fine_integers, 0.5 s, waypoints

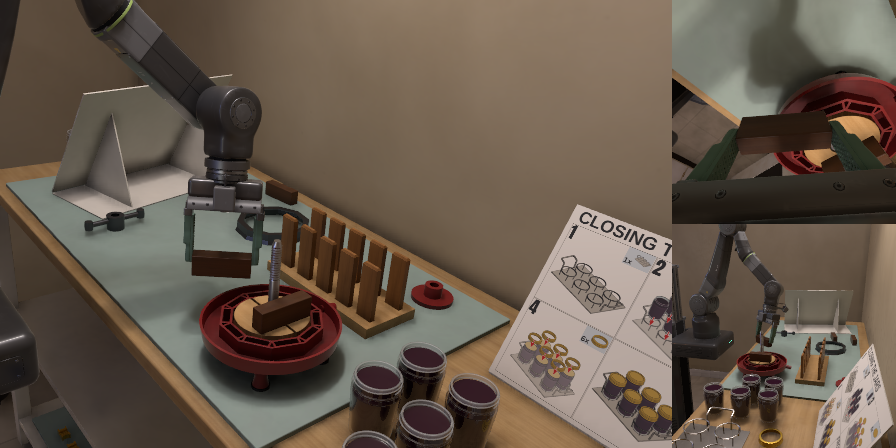R 438 -178 137, -15 -19 -97, 80 -59 -1, 91. Base. Camera -44 -929 600, 63 66 -40, 75 -66 10
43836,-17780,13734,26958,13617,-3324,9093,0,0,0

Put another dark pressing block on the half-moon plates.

45859,-25334,12765,21150,20693,-2608,8096,-19,1,0
